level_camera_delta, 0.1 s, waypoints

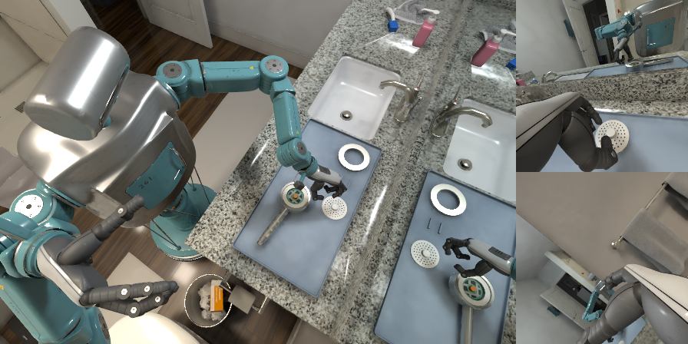R -147 325 61, 89 -9 45, 45 2 -89, 96, tips 15 -12 123, 21 106 124, 4 106 125. L 204 801 291, 11 90 -41, -99 5 -15, 14, tips 17 -26 106, 17 -67 108, 6 -43 74. Base. Camera 879, -3 90 44, 100 3 0

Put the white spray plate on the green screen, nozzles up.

R500500500500500500500 L535538490493491499501t500500500i500500500m500500500 B500500500
